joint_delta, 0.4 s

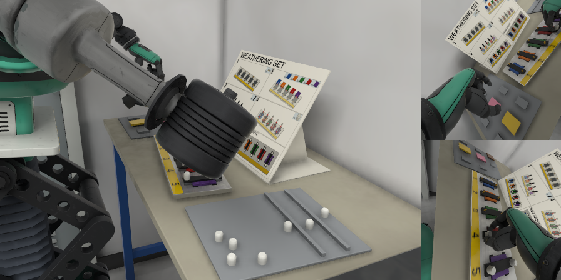R joints 58 39 -88 123 31 -57 39, 345 29 41, 0 0 -100, 62 78 0, 5, tips 16 33 125, 16 61 126, 7 44 66, -10 42 58, -22 41 53. L joints 89 109 -97 124 98 -42 -22, 371 386 155, 0 0 -100, -86 50 0, 35, tips 15 -12 124, 15 -81 126, 7 -43 74, -10 -40 66, -21 -39 60. Torso joints 261. Base. Camera 65 -768 413, 39 85 -35, 91 -41 0

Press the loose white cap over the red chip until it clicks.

R512507511521519482499504t500497500i500503500m500499503r500498503l501499503 L500500500500500500500501t500500500m500500500r500500499l500500500 B500500500
